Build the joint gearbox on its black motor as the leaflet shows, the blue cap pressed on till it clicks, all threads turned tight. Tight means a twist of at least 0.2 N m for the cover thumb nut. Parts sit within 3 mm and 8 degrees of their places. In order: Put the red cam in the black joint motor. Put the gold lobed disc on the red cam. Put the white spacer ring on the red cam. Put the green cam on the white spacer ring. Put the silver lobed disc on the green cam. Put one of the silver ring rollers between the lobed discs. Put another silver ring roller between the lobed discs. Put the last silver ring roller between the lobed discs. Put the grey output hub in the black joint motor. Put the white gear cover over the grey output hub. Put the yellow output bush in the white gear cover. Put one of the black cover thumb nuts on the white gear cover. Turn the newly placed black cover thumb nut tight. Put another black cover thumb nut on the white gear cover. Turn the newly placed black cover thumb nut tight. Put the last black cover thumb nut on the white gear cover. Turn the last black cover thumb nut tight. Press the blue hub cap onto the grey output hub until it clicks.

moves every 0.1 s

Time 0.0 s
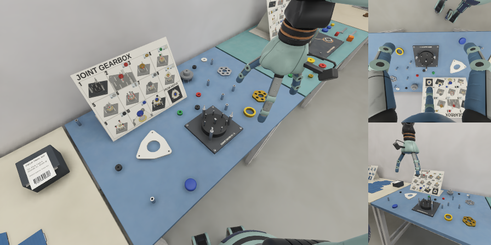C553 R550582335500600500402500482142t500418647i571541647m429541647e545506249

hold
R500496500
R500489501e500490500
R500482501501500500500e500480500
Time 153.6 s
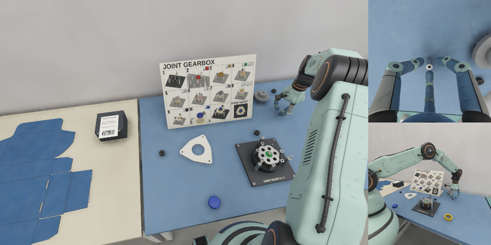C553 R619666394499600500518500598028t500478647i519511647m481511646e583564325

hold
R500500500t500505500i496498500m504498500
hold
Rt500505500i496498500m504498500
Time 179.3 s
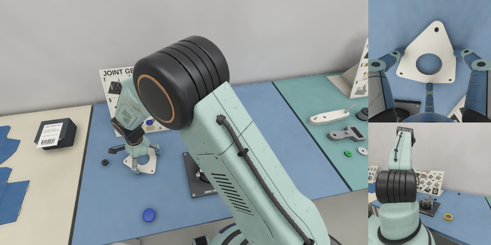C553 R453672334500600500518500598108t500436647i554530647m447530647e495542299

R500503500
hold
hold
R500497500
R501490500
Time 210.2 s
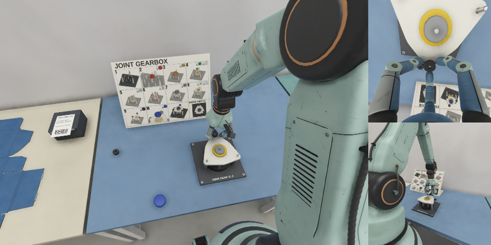C553 R528651350500600500401500510032t500476647i521512646m479512647e538521296

R500500500500446500500
R500500500500446500500
R500500500500446500500
R500500500500445500500
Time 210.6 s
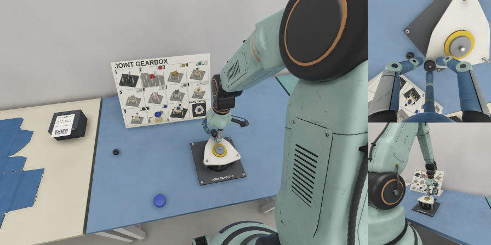C553 R528651350501600500424500435032t500476647i521512646m479512647e538521296

R500500500500445500500
R500500500500449500500
R500500500500467500500
hold
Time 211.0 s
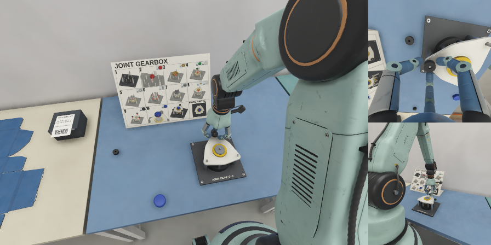C553 R528651350501600500483500401032t500476647i521512646m479512647e538521296

hold
R500500500500500501500t500505500i496498500m505498500
hold
Rt500505500i496498500m505497500
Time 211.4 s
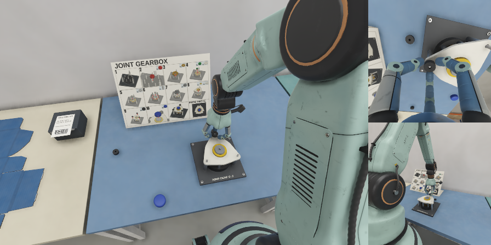C553 R528651350500600500485500401026t500480647i518511647m482511647e538521296

Rt500505500i496498500m505497500
Rt500501500i498499500m501499500
Rt500504498i495497498m505497497
Rt500507496i491495495m509494495
Rt500510495i487493493m513492493
R500500500500504500500
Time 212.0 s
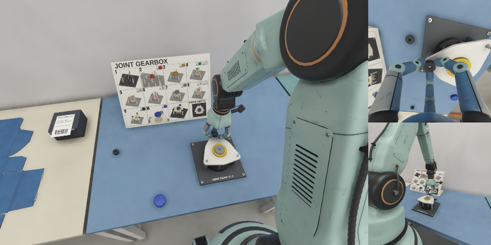C553 R528651350500600500484500401021t500482646i516509646m484510646e538521296

R500500500500523499500
R500500500500543499500
R500500500500552500500i489494494
R500500500500554500500
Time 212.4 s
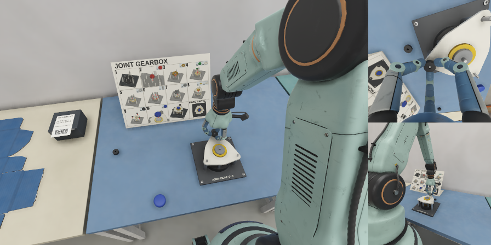C553 R528651350500600500436500423021t500482646i516509646m484509646e538521296

R500500500500555500500
R500500500500555500500
R500500500500555500500
R500500500500555499500
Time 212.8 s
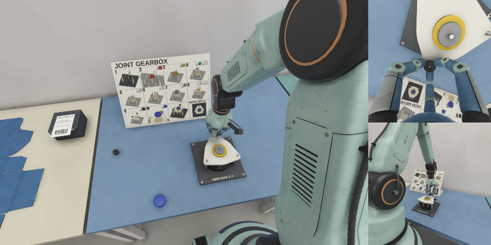C553 R528651350500600500400500495021t500482646i516509646m484509646e538521296

R500500500500554499500
R500500500500554500500
R500500500500555500500
R500500500500555500500
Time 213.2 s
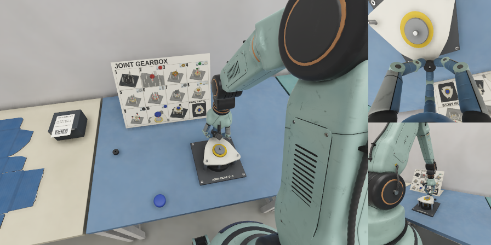C553 R528651350500600500428501569021t500482646i516509646m484509646e538521296

R500500500500555500500
R500500500500554500500
R500500500500554500500
R500500500500555500500
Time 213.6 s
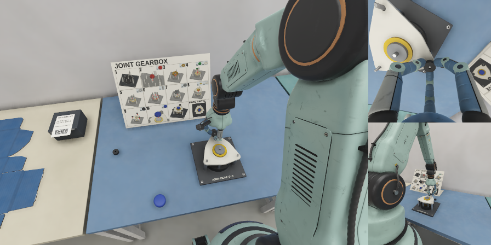C553 R528651350500600500501500600021t500482646i516509646m484509646e538521297

R500500500500556500500
R500500500500555500500
R500500500500554500500
R500500500500554500500
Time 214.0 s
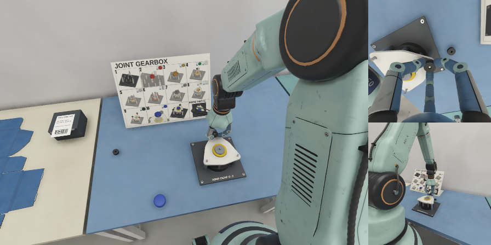C553 R528651350499600500575501566021t500482646i516509646m484509646e538521297

R500500500500554500500
R500500500500554499500
R500500500500554499500
R500500500500554500500
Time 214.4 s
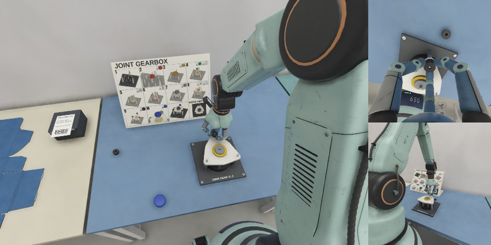C553 R528651350500600500599500490021t500482646i516509646m484509646e538521296

R500500500500554500500
R500500500500555499500
R500500500500555499500
R500500500500551500500
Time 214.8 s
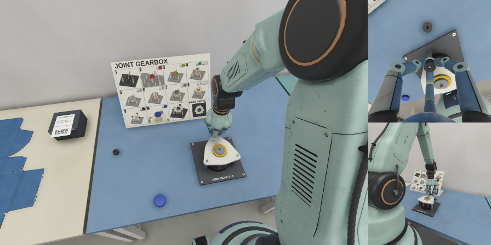C553 R528651350500600500561500421021t500482646i516509646m484509646e538521296

R500500500500532500500
R500500500500512500500
hold
hold
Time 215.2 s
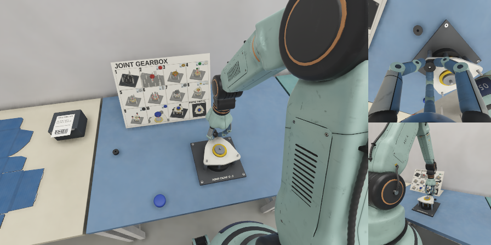C553 R528651350500600500536500407021t500482646i516509646m484509646e538521296

Rt500505498i494497497m506496497
Rt500501500i499500500m501500500
Rt500498500i502501500m498501500
R500500500500496500500t500496500i503502500m496502500
R501499500500478500500
R501499500500459500500i502501500m498501500
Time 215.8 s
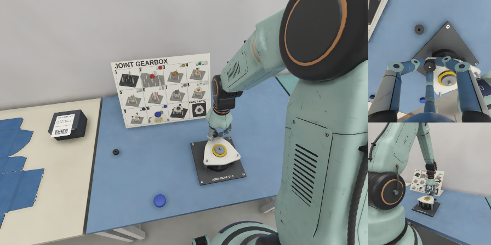C553 R528651350500600500548500412028t500478646i519511646m481511646e538521296

R500499500500450500500t500498500m498501500
R500500500500449500500
R500500501500450500500i501501500
R500500500500449501500
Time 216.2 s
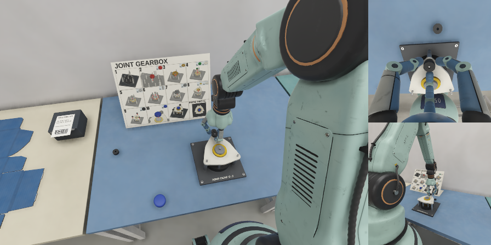C553 R528651350500600500595500470031t500477646i520511646m480512646e538521296

R500500500500449501500
R500500500500449500500
R500500500500449500500
R500500500500449501500
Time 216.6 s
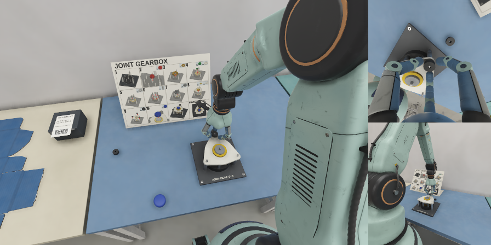C553 R528651350500600500589500545032t500476646i521512646m479512647e538521296

R500500500500448501500
R500500500500448500500
R500500500500448500500
R500500500500449500500
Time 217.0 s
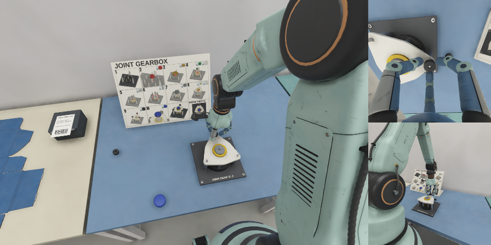C553 R528651350500600500532500595032t500476646i521512646m479512647e538521296

R500500500500448500500
R500500500500449500500
R500500500500448500500
R500500500500449500500
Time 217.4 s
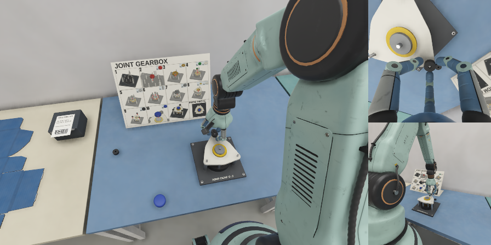C553 R528651350500600500456500590032t500476646i521512646m479512647e538521296

R500500500500449500500
R500500500499448500500
R500500500499449500500
R500500500500448500500
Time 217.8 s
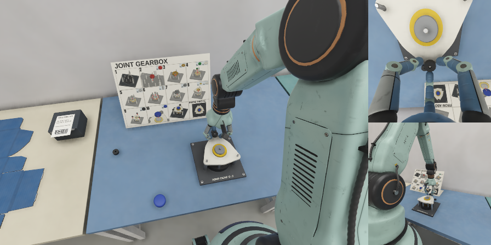C553 R528651350500600499406501533032t500476646i521512646m479512647e538521296

R500500500500448501500
R500500500500448501500
R500500500500450500500
R500500500500448500500
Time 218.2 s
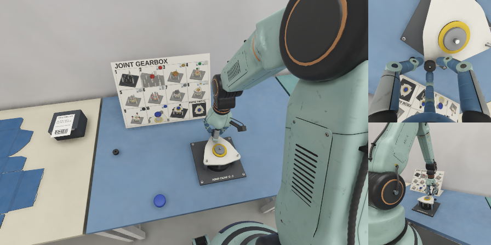C553 R528651350500600500409500458032t500476646i521512646m479512647e538521296

R500500500500447500500
R500500500500448500500
R500500500500448500500
R500500500500453501500t500505500i497498500m504497500
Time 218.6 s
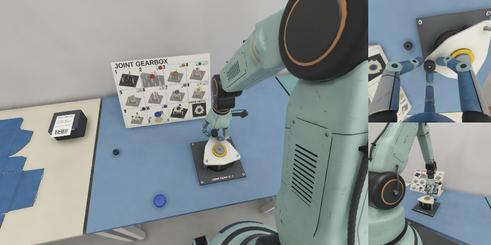C553 R528651350501600500465500406032t500476646i521512646m479512647e538521296

R500500500500470501500
Rt500505500i497498500
Rt500505500i496498500m504498500
R500500500501504500500t500499500m501500500
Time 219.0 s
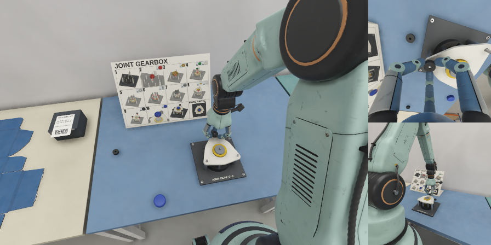C553 R528651350500600500491500400024t500481647i517510646m482510647e538521296

R500500500500523499500t500499500i496498501
R500500500500544499500t500504499i497498499m505497498
R500500500500553500500t500509496i493497496m509493495
R500500500500555500500t500512495i488494493m514491493
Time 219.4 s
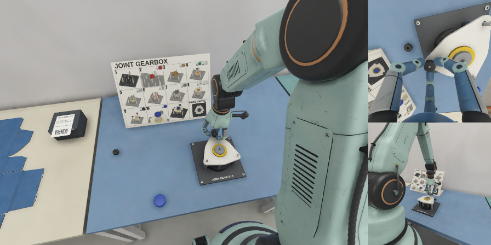C553 R528651350500600500441500419022t500481647i517509647m484511647e538521296

R500500500500555500500
R500500500500554500500
R500500500500556500500
R500500501500555500500i488495494
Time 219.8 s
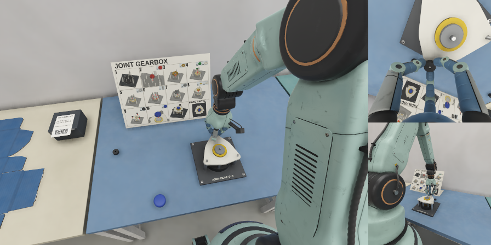C553 R528651350500600500401500489021t500482646i516508646m485511647e538521296

R500500501500554500500
R500500500500554500500
R500500500500555500500
R500500501499555500500
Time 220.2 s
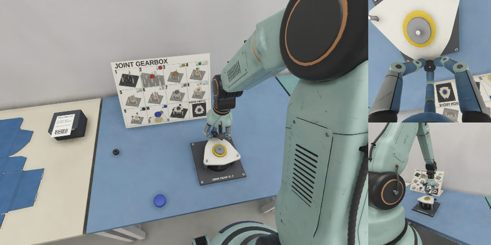C553 R528651350500600500424500565021t500482646i517508646m485511646e538521296

R500500501499555500500
R500500501500554499500
R500500500500555499500
R500500500500555500500
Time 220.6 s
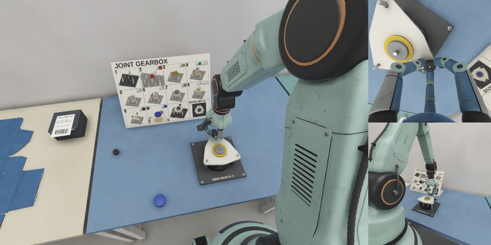C553 R528651350500600499496501600020t500482647i517508646m485510646e538521297

R501500501500554500500
R501500501500555500500
R500500501500555500500
R501500500500555499500i488496494m511492494
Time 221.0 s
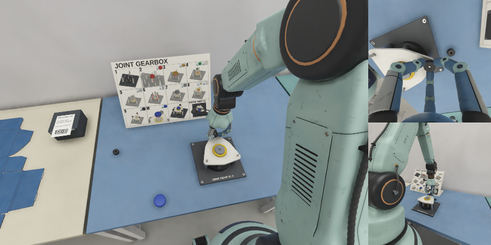C553 R528651350499600500571501570020t500482647i516508646m485510646e538521297

R501500500500554499500
R500500500500555500500
R501500500501555500500
R501500500500553499500
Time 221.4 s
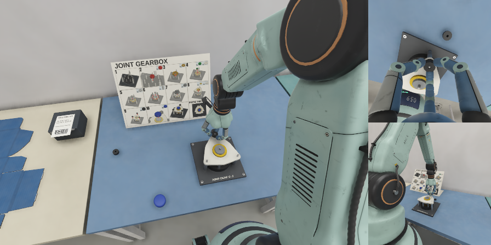C553 R528651350499600500600501496020t500482647i516508646m484509646e538521296

R500500500500554499500
R500500500500555500500t500511495i489496495m513494493
R501500500500555500500
R501500500500552499500
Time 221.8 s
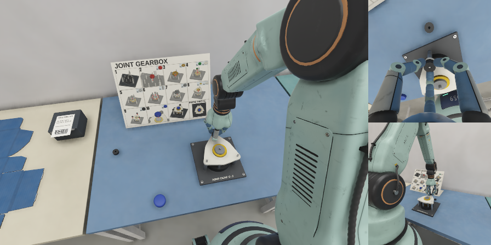C553 R528651350499600500566501424021t500482647i516509646m484510646e538521296

R500500500500532499500
R500500500500511500500
Rt500509496i491497496m511493494
Rt500508497i493498498m509494496
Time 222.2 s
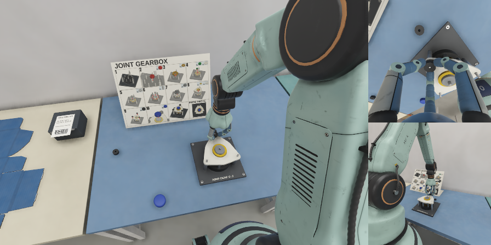C553 R528651351500600501541500409021t500482646i516509646m484511646e538521296

Rt500506498i495498498m507495497
Rt500502499i498499499m502498499
R501500499500499500500t500499500i501500500m499500500
Rt500497500i502501500m498502500
R500500500500496500500t500496500i503502500m497502500
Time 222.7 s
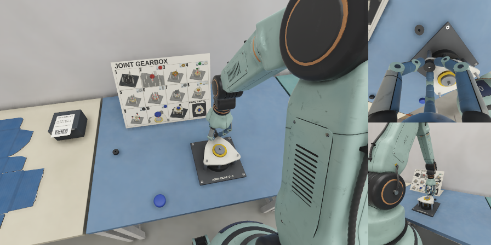C553 R529651350500600501543501410025t500480647i518510646m482512647e538521296

R500500500500477500500
R500500500500457500500
R500500500500448500500t500499500i501501500
R500500500500445500500t500499500i501501500m499499500
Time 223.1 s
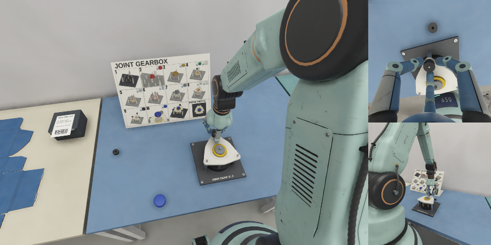C553 R528651350500600500588500452030t500477647i520511646m480513647e538521296

R500500500500446500500
R500500500500446501500
R500500500500445501500
R500500500500445500500
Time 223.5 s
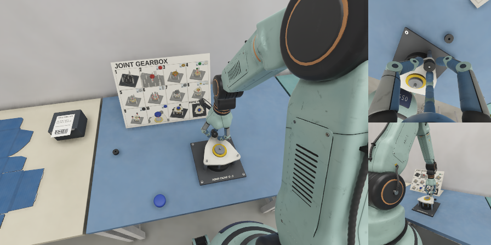C553 R528651350499600500595500532031t500476647i520512646m480512647e538521296

R500500500500445500500
R500500500500445500500
R500500501500444500500
R500500501500445500500
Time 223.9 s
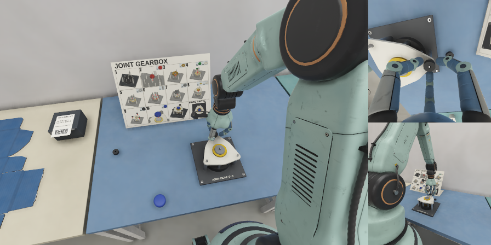C553 R528651351500600500541500591031t500476647i520512646m480512647e538521296

R500500500500446500500
R500500500500445500500
R500500500500444500500
R500500500499445500500
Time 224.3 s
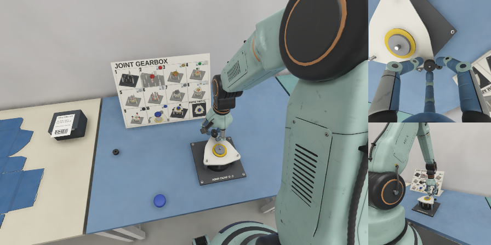C553 R529651350500600500460500592031t500476647i520512646m480512647e538521296

R500500500499446500500
R500500500500445500500
R500500500500446501500
R500500500500446501500
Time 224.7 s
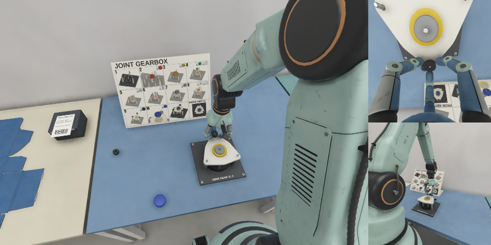C553 R528651351500600500406500533031t500476647i520512646m480512647e538522297

R500500500500446500500
R500500500500445500500
R500500500500445500500
R500500500500447500500
